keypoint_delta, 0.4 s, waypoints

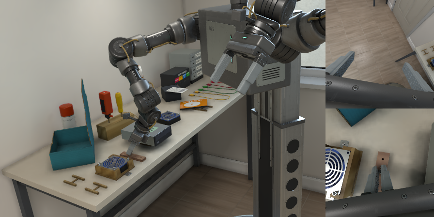R -214 711 1401, -51 85 12, 22 0 98, 8. L 128 264 826, -59 76 -26, -38 2 93, 110. Base. Camera 1520, -4 35 93, 99 10 0

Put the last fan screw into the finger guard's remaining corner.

R470460481502500505498500491 L500500501 B500500500
